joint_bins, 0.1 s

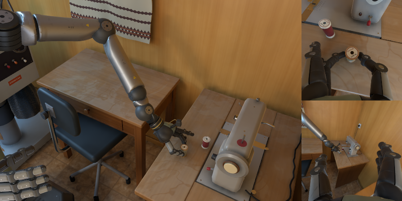R joints 16 36 -1 134 -56 -3 138, 498 -57 427, 46 88 -8, 85 -41 34, 126, tips 0 -75 145, 23 74 147, 0 74 147, -23 74 147. L joints 70 60 -115 83 -2 -26 -161, 668 459 35, 73 11 -67, 15 -99 0, 27, tips 0 23 145, 23 -83 144, 0 -22 146, -23 -83 144. Torso joints 696. Camera 902 -250 932, -37 66 -65, 87 49 1

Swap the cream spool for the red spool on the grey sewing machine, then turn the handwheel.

128 128 128 128 128 128 128 255 128 128 128 128 128 128 128 128 128 128 128 128 128 128 128 128 128 128 128 77 128 131 128 128 124 125 128 124 128 128 124 125 128
